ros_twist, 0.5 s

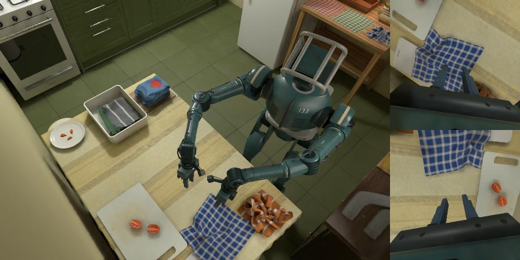R 638 -199 942, 19 17 -97, 98 7 21, 34. L 625 -34 941, 22 -13 -97, -97 -13 -21, 34. Base. Camera 1079 170 2180, -46 -35 -82, -61 79 1

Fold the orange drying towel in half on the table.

right_twist: {linear: {x: 0.000, y: 0.000, z: 0.000}, angular: {x: 0.00, y: 0.00, z: 0.00}}
right_gripper: {position: 0.034}
left_twist: {linear: {x: 0.000, y: 0.000, z: 0.000}, angular: {x: 0.00, y: 0.00, z: 0.00}}
left_gripper: {position: 0.034}
cmd_vel: {linear: {x: -0.005, y: 0.033}, angular: {z: 0.017}}
